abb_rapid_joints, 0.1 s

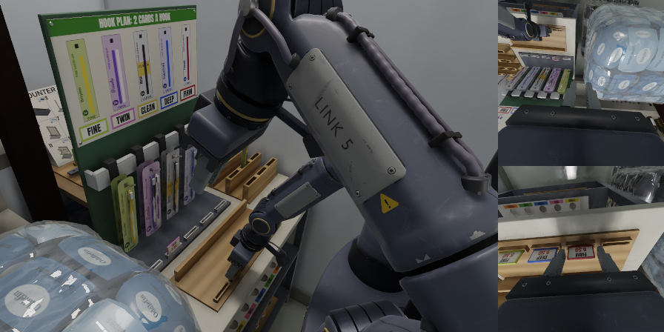R joints -73 62 -43 116 42 17 4, 389 26 43, 30 0 -95, -1 100 0, 61. L joints -50 -17 -13 90 -34 97 26, 327 251 485, 40 0 -92, 0 100 0, 17. Torso joints 458. Base. Camera 124 518 721, 39 -75 -54, -86 -50 8
T_ROB_R: MoveAbsJ [-73.4,62.5,-43.0,115.9,42.1,16.9,4.3], vmax, fine, tool0;
T_ROB_R: g_MoveTo 61.1;
T_ROB_L: MoveAbsJ [-50.2,-17.3,-13.2,90.2,-33.8,96.5,25.9], vmax, fine, tool0;
T_ROB_L: g_MoveTo 16.9;
Set_torso [457.5];
Set_base [0.0,0.0,0.0];

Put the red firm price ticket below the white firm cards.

T_ROB_R: g_MoveTo 42.1;
